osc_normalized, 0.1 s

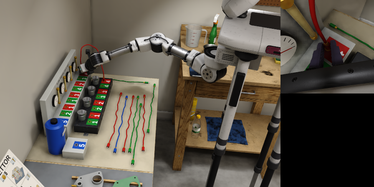R 1026 -43 105, 64 -38 -67, -51 -86 0, 16. Base. Camera 166 1473 1087, 25 -80 -55, -94 -33 5

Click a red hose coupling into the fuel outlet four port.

[0.000, 0.000, 0.003, 0.000, 0.000, 0.000, 0.56, 0.000, 0.000, 0.000]
